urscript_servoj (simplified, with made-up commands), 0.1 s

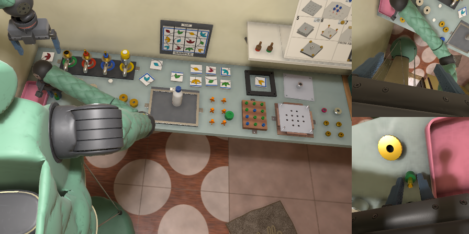R joints 26 15 -57 100 30 -101 69, 599 57 831, 0 0 -100, 18 98 0, 30. L joints 164 -2 -140 135 -17 33 -126, 443 -36 1347, 0 0 -100, 0 -100 0, 110. Torso joints 896. Camera -303 -366 2200, 47 -10 -88, -11 -99 6
right: servoj([0.4526, 0.2697, -0.9905, 1.7508, 0.5223, -1.7638, 1.2062])
right: rq_move(185)
left: servoj([2.8653, -0.0323, -2.4361, 2.3499, -0.2937, 0.5757, -2.2015])
left: rq_move(0)
set_torso([0.896])

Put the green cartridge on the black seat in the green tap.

right: servoj([0.4527, 0.2692, -0.9901, 1.7494, 0.5229, -1.7633, 1.2056])
right: rq_move(254)
